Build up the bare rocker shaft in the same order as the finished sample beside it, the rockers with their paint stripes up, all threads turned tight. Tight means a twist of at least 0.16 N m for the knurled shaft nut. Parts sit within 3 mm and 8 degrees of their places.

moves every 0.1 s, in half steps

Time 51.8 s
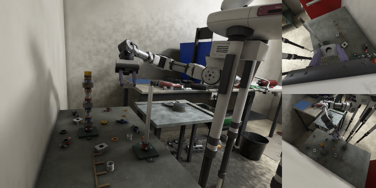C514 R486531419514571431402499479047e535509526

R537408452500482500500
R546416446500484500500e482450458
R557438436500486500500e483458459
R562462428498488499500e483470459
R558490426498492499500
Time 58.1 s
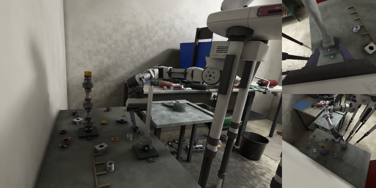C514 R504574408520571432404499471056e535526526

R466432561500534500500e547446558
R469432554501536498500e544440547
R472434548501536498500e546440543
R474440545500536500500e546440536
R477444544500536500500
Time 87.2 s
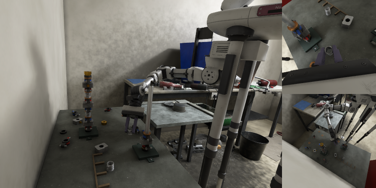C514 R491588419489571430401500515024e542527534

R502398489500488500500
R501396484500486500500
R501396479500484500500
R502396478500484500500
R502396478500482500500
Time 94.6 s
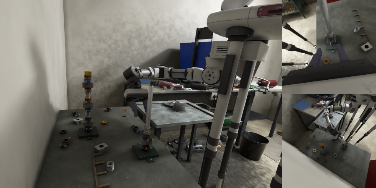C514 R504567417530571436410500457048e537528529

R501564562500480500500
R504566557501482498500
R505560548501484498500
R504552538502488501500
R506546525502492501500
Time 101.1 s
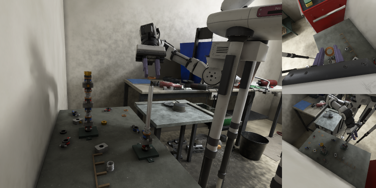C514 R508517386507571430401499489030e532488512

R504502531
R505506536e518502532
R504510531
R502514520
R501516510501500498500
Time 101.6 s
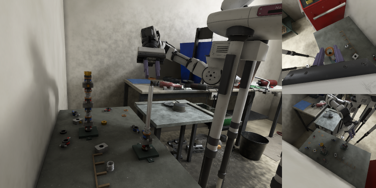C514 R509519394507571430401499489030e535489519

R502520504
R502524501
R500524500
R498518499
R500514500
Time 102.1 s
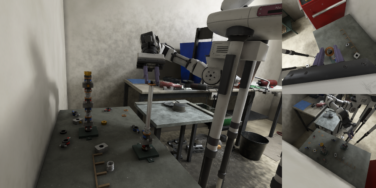C514 R509524394508571430401500489030e535491520

R500512500
R499514502
R500520500
R500530500
R500542500
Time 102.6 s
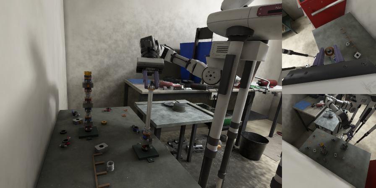C514 R510530394508571430401500489030e534493520

R500560500
R500576500
R500594500
R500604500
R500604500
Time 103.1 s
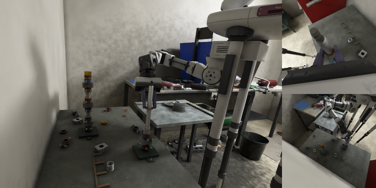C514 R509552394508571430401500489030e532502521

R499596502
R499570502
R500542500
R500522500
R500512500
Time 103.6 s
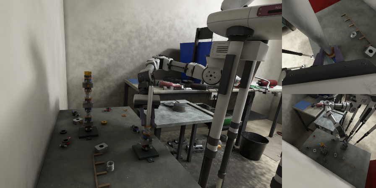C514 R509568394508571430401500489030e530510520

R499506502
R500506500
R500506500
hold
hold
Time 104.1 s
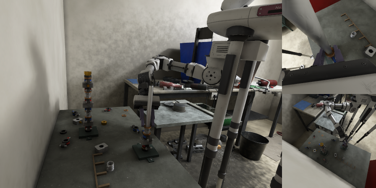C514 R509569394507571430401499489030e530510520

R500506500500500500519
hold
hold
hold
hold
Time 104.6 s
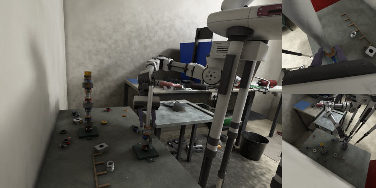C514 R509570394507571430401499489047e530510520

hold
hold
hold
R498488511
R496468528
R494456543
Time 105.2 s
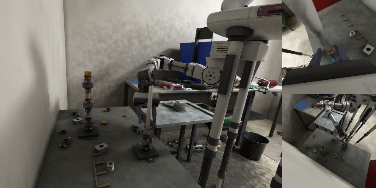C514 R509565398507571430401499489049e532510522

R491456551500498500500
R486470560501492498497
R480494570501484498500
R473516577500476500500
R467534583500470500500
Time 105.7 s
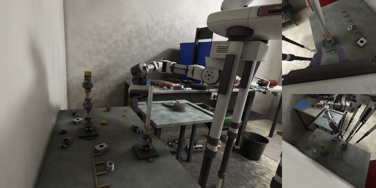C514 R504562417517571431403500476046e540516533

R464544584500468500500
R465550582500466500500
R468556581500464500500
R472558579501464498500e491530487
R475558569503468499500e490518486
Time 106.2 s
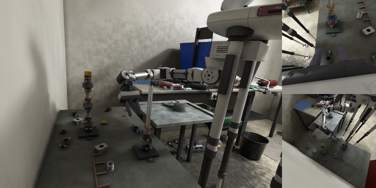C514 R496576439538570440415500447046e542529534

R479556560502474501500
R485552547502480501500
R490546534502486501500
R496536521502490501500
R501528510
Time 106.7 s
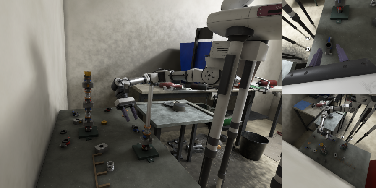C514 R494588449546571446424500435046e540534531

R502518501500498500500
R503508499500498500500
hold
hold
hold
hold
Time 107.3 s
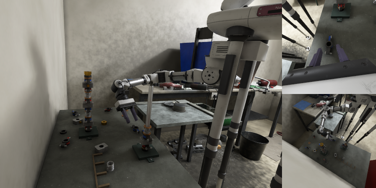C514 R494590449546571447424500434046e540536530

R507510493
R515522483
R521530478500498500500
R523530479
R519524481
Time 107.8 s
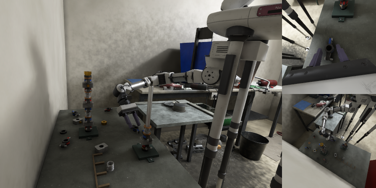C514 R498596444547571447425500434046e540539530

R512518489
R507512493
R503506495
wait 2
R500500500500500500460
R500500500500500500460
R500500500500500500460
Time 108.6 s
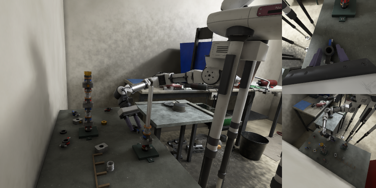C514 R500598443547571447425500434046e540540529

hold
hold
R500500500500500500467
hold
hold
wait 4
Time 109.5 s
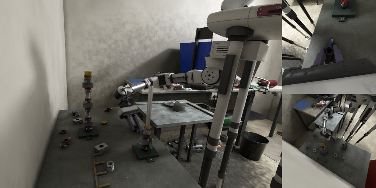C514 R500598443547571447425500434028e541540529

R500472500
R500444500500502500500
R497426501502512501500
R496418502500524500500
R496422502498532499500e529458537
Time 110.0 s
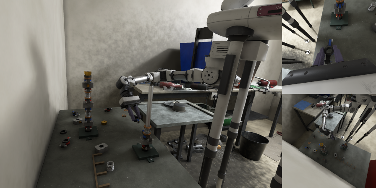C514 R499582443540571442418500443028e543533534

R496430502498536499500
R495436504500538500500
R494440506500538500500
R492444505498536499500
R493446503498536499500
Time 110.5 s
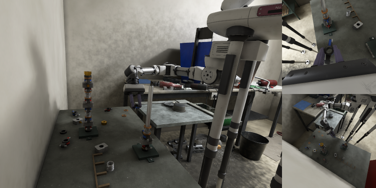C514 R498565444518571432403500475028e553523543

R493448503500538500500
R492450505500538500500
R491450506500536500500
R491450506500536500500
R492452505500538500500
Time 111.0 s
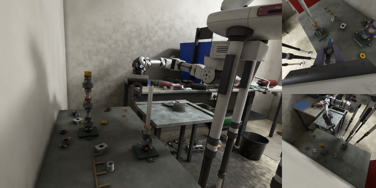C514 R495552445493571430400500510028e562511549

R492452505500538500500
R491452506499538502500
R490452508499536502500
R489452507498536499500
R489450507498538499500e532424487
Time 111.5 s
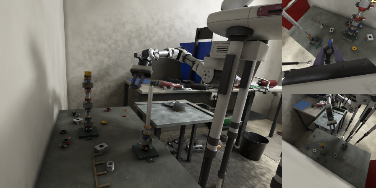C514 R493539447469571436410500544028e572493549

R489450507500538500500e529438488
R489448507500536500500e521458489
R486446508500536500500e514470492
R483442508500538500500e510474492
R480440509500538500500e502476489
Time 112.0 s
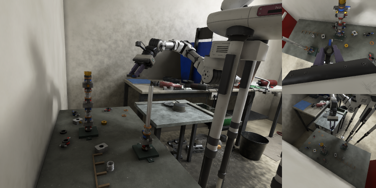C514 R489524449449571451430500572028e577481546

R480438509500536500500e495484490
R480440509500528500500e488492490
R481450507500522500500e484498492
R488470504e489500495
Re497500498
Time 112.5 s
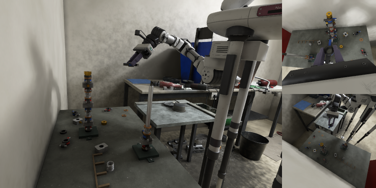C514 R485512451441571462446500584028e574479544

hold
hold
B498500502
B491502508
B481504516
B471506525
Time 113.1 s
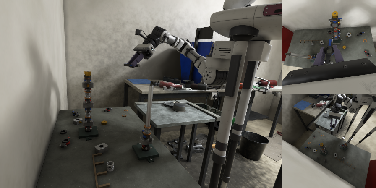C514 R487512441442571460443500582028e574479539

B461508533
B453510540
B446511546
B441511552
B437512555
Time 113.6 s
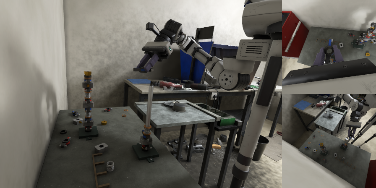C514 R502512391450571451430500571028e571479505

B434512557
B432512558
B432512559
B434512557
B438512554
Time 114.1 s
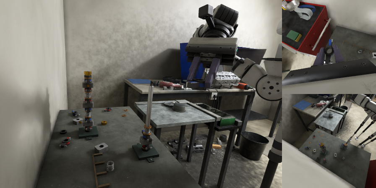C514 R533512330461571441416500555028e576479457

B443511550
B449510545
B456509538
B465507530
B474505523
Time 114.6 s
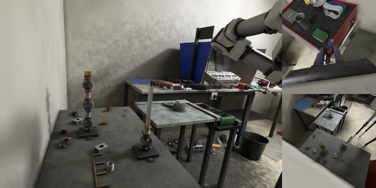C514 R562512295470571436409499542028e587478423

B484504515
hold
hold
hold
hold
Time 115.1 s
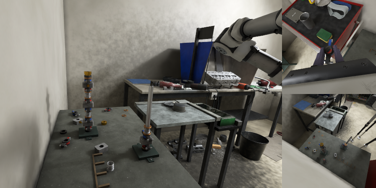C514 R564512291471571435409500540028e588479418

hold
hold
hold
R486496519500508500500e500514512
R471494539500518500500e498530525
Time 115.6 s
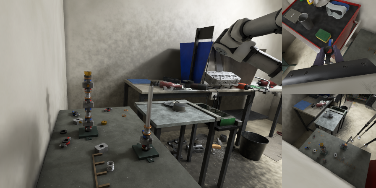C514 R563512293469571437410500544028e588480419

R460496555500526500500e500540531
R454498561500532500500e508532533
R453498563500536500500e508528529
R454498561500538500500e511516524
R457500558500538500500e519494519
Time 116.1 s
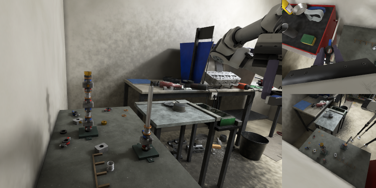C514 R551511310451571449428500570028e590488427

R458500556502538501500e521484516
R462500554502538501500e506502509
R463500552500538500500e501508506
R462500549500538500500e508490503
R464500550500538500500e511484502
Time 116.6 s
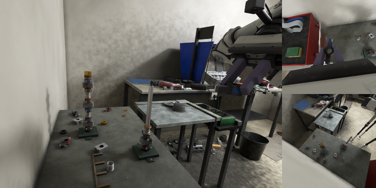C514 R541511324436571469457500590028e593487429

R465500549500538500500e496502495
R465500549500538500500e490508494
R466502547502538501500e495496492
R466502547502538501500e492500490
R466500547500538500500e484512488
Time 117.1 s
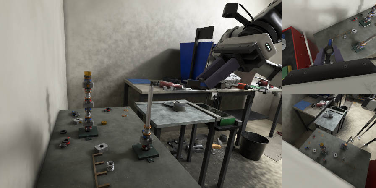C514 R532512338429571494491500600028e592487428

R466502547500538500500e488504490
R467502548500538500500e495490490
R467500548500536500500
R465500549502536501500
R465502549503538499500
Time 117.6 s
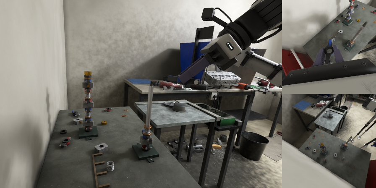C514 R523512351431571518525500597028e590485425

R465502549500538500500
R465502551500538500500
R464504553500538500500
R462504554500538500500
R460502555500536500500
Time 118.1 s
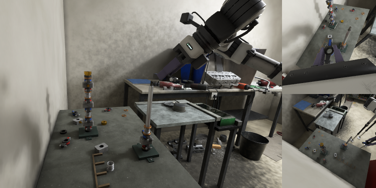C514 R513513366443571541558500582028e588483421

R460502555502536501500
R462504554502532501500
R464506550500528500500
R469508546500524500500e495498490
R473508540502520501500e497494489
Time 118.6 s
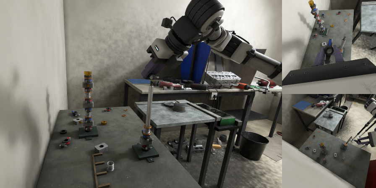C514 R504515380456571555577499563028e586483417

R480504528502514501500
R487504518499508502500
R492504509
hold
hold
hold
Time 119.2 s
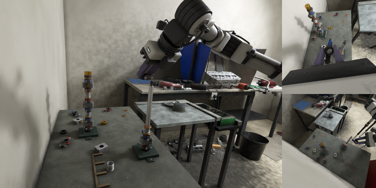C514 R501516383458571557581500559028e585483417

hold
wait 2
R517500530
R531500560
R535504572
R532508562501500498500
